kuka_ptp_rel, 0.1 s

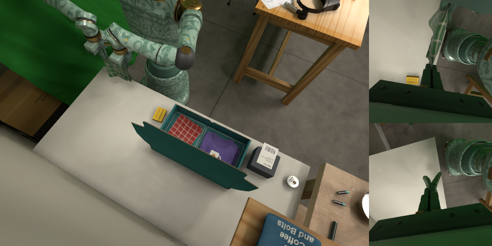R joints 121 25 -99 110 138 -98 21, 430 -59 1010, -1 5 -100, -100 -1 1, 2. L joints 109 28 -85 112 137 -112 32, 428 68 1011, -1 -6 -100, -100 -2 1, 3. Torso joints 266. Base. Camera 877 630 1864, -35 -17 -92, -49 87 2

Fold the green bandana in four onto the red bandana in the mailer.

R: GRIP(1.9)
L: GRIP(1.6)
